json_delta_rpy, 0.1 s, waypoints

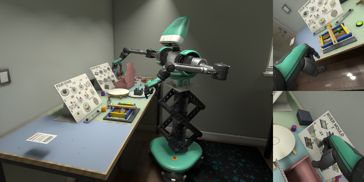R 503 -383 199, 0 -1 -100, 100 -9 0, 35, tips 15 12 125, 15 81 125, 6 44 74, -10 40 66, -21 39 59. L 446 415 174, 0 -2 -100, -94 34 0, 19, tips 15 -23 124, 15 -71 126, 6 -43 74, -10 -40 66, -21 -39 59. Base. Camera 856 1442 546, -28 -91 -29, -96 29 0

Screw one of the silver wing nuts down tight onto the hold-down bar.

{"right": {"position": {"x": -10.3, "y": -63.5, "z": 0.2}, "rotation": {"roll": 0.0, "pitch": 0.0, "yaw": -8.0}, "thumb": {"thumb_x": 0.1, "thumb_y": -1.0, "thumb_z": 0.0}, "index": {"index_x": 0.0, "index_y": 0.2, "index_z": 0.0}, "middle": {"middle_x": 0.8, "middle_y": 0.0, "middle_z": 0.2}, "ring": {"ring_x": -0.1, "ring_y": -0.6, "ring_z": -0.3}, "little": {"little_x": -0.7, "little_y": 0.3, "little_z": -1.4}}, "left": {"position": {"x": -0.3, "y": 0.4, "z": -0.7}, "rotation": {"roll": -0.1, "pitch": -0.1, "yaw": 0.8}, "grip": 0.21, "thumb": {"thumb_x": -0.1, "thumb_y": -0.1, "thumb_z": 0.0}, "index": {"index_x": 0.8, "index_y": 1.1, "index_z": -0.1}, "middle": {"middle_x": 0.0, "middle_y": -0.1, "middle_z": 0.3}, "ring": {"ring_x": 0.0, "ring_y": 0.0, "ring_z": -0.4}, "little": {"little_x": 0.3, "little_y": 0.1, "little_z": 0.1}}, "base": {"forward": 0.4, "left": 0.5, "turn_left": 0.0}}
